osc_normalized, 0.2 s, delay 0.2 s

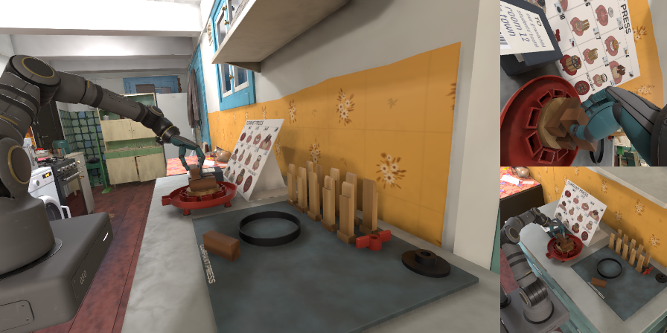R 409 341 129, 2 -37 -93, 100 -2 2, 21, tips 13 22 104, 18 55 105, 4 57 105. Base. Camera 353 -484 282, 29 93 -20, 95 -31 -8

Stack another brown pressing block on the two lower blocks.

[0.000, 0.000, 0.000, -0.002, -0.004, -0.003, 0.63, -0.010, -0.098, 0.032, 0.004, 0.067, 0.021, 0.000, 0.030, 0.007, 0.000, 0.000, 0.000]
